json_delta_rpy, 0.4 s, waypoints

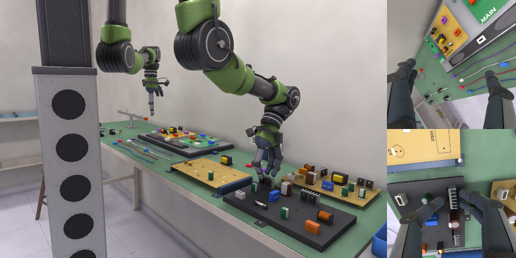R 406 -166 62, 3 0 -100, 98 18 3, 29, tips 0 -23 146, 12 23 147, -12 22 147. L 295 492 222, 33 43 -84, -52 -66 -55, 126, tips 0 75 145, 12 -74 147, -12 -74 147. Base. Camera -141 -709 342, 47 86 -19, 88 -47 1

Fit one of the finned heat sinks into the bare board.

{"right": {"position": {"x": 0.6, "y": -0.4, "z": -14.1}, "rotation": {"roll": -0.5, "pitch": 1.9, "yaw": 0.0}, "thumb": {"thumb_x": 0.0, "thumb_y": -0.1, "thumb_z": 0.0}, "index": {"index_x": 0.0, "index_y": -0.4, "index_z": -0.1}, "middle": {"middle_x": 0.0, "middle_y": 0.5, "middle_z": 0.3}}, "left": {"position": {"x": 0.2, "y": 0.1, "z": -0.1}}, "base": {"forward": 0.1, "left": 0.2, "turn_left": 0.0}}
